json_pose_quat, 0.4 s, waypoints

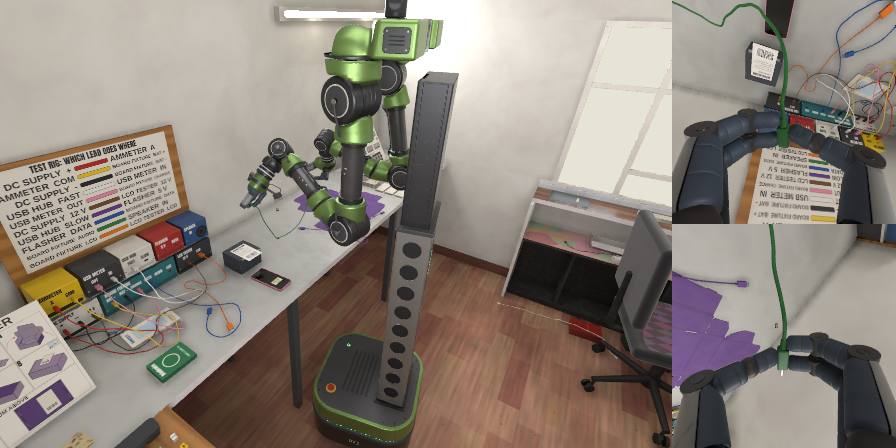R 412 -277 1100, 63 -9 -77, 68 53 50, 6, tips 0 -13 127, 12 10 130, -12 9 131. L 462 158 1158, 48 -7 -88, 6 100 -4, 6, tips 0 12 127, 12 -11 129, -12 -11 130. Base. Camera -202 1135 1757, 28 -82 -50, -94 -34 2
{"right": {"position": [0.412, -0.277, 1.100], "rotation": [0.316, 0.468, 0.816, 0.127], "gripper": 0.006, "thumb": [0.000, -0.013, 0.127], "index": [0.012, 0.010, 0.130], "middle": [-0.012, 0.009, 0.131]}, "left": {"position": [0.462, 0.158, 1.158], "rotation": [0.247, 0.025, 0.968, -0.028], "gripper": 0.006, "thumb": [0.000, 0.012, 0.127], "index": [0.012, -0.011, 0.129], "middle": [-0.012, -0.011, 0.130]}, "base": [0.000, 0.000, 0.000]}

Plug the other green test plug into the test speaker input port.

{"right": {"position": [0.412, -0.271, 1.101], "rotation": [0.317, 0.467, 0.816, 0.125], "gripper": 0.000, "thumb": [0.000, -0.008, 0.125], "index": [0.012, 0.007, 0.129], "middle": [-0.012, 0.005, 0.128]}, "left": {"position": [0.462, 0.165, 1.157], "rotation": [0.247, 0.024, 0.968, -0.031], "gripper": 0.000, "thumb": [0.000, 0.007, 0.125], "index": [0.012, -0.008, 0.128], "middle": [-0.012, -0.008, 0.128]}, "base": [0.004, 0.074, 0.000]}
